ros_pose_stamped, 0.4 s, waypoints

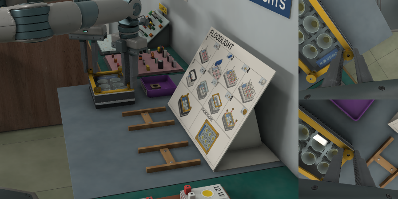R 663 112 79, 0 0 -100, 86 -50 0, 24. L 478 205 79, 0 0 -100, -100 -6 0, 24. Base. Camera 1112 -1188 657, -26 87 -42, 96 27 -2
right_pose: {position: {x: 0.6626, y: 0.1125, z: 0.0790}, orientation: {x: -0.867, y: -0.498, z: 0.003, w: 0.000}}
right_gripper: {position: 0.0239}
left_pose: {position: {x: 0.4778, y: 0.2048, z: 0.0789}, orientation: {x: 0.730, y: -0.684, z: 0.002, w: 0.001}}
left_gripper: {position: 0.0238}
base: {forward: 0.0000, left: 0.0000, turn_left: 0.000}

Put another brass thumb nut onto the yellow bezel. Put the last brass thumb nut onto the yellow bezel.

right_pose: {position: {x: 0.6630, y: 0.1123, z: 0.0783}, orientation: {x: -1.000, y: 0.015, z: -0.002, w: -0.001}}
right_gripper: {position: 0.0000}
left_pose: {position: {x: 0.4777, y: 0.2038, z: 0.0790}, orientation: {x: 0.278, y: -0.960, z: 0.004, w: -0.001}}
left_gripper: {position: 0.0000}
base: {forward: -0.0002, left: 0.0003, turn_left: 0.000}
